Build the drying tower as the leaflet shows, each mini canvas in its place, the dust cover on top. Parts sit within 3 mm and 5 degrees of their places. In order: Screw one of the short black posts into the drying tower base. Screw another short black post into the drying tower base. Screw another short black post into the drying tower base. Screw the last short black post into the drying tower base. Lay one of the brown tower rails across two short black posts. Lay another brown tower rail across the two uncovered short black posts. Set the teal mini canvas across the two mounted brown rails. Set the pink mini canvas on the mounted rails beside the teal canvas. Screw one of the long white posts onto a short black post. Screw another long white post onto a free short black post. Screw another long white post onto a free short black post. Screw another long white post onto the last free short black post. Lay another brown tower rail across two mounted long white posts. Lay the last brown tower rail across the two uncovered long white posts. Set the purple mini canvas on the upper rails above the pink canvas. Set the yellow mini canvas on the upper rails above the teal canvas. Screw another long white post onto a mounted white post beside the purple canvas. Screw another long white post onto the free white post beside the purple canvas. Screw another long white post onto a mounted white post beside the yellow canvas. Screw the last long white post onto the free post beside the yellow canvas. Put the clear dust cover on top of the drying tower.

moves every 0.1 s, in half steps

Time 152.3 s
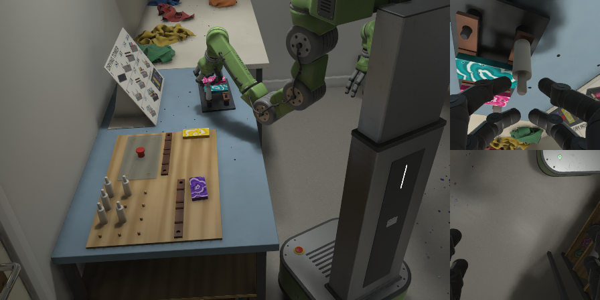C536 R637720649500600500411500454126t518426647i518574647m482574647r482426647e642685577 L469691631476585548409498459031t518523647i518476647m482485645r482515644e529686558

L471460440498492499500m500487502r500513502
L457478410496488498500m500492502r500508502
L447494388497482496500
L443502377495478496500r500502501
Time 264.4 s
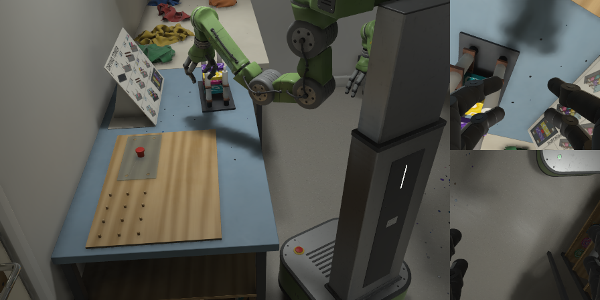C536 R637719649500600500411500454126t518426647i518574647m482574647r482426647e642685577 L463678608486595529409499458046t519531647i518469647m482470647r482530647e525664555

L414544401490520497500
L416546402490520497500
L416546402490522497500
L414544401490522497500
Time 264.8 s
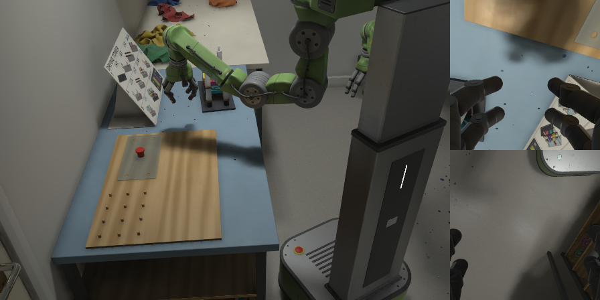C536 R637719649500600500411500454126t518426647i518574647m482574647r482426647e642685577 L446688588493597525404500473046t519531647i518469647m482470647r482531647e516663549

L414544401487520498500
L414546401489520499500
L415546404488520501500
L415544404490518502500
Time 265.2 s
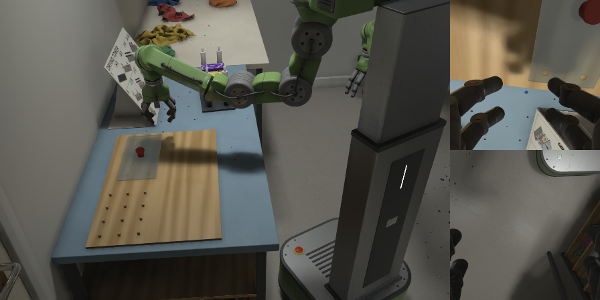C536 R637719649500600500411500454126t518426647i518574647m482574647r482426647e642685577 L428698568498598518401501487046t519531647i518469647m482470647r482531647e503659543

L418542407490514502500
L424538413493512501500
L440530431495508502500
L459520451496506503500
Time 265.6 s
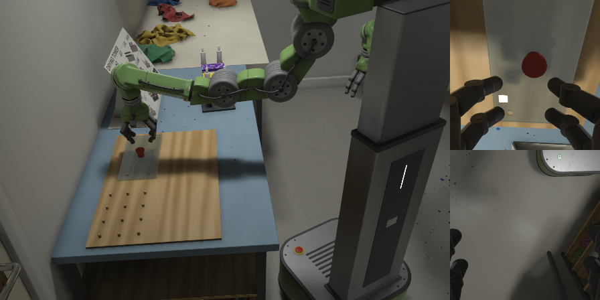C536 R637719649500600500411500454126t518426647i518574647m482574647r482426647e642685577 L413706551501599515400502495046t519531647i518469647m482470647r482531647e490654537

L481508475
hold
hold
hold
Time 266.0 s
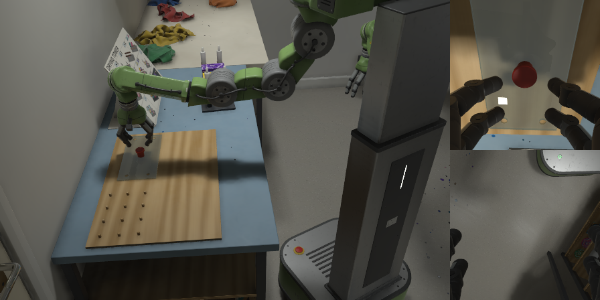C536 R637719649500600500411500454126t518426647i518574647m482574647r482426647e642685577 L412706549500599514400501496046t519531647i518469647m482470647r482531647e488653536

L502498501
hold
L502498501
hold
L504498502
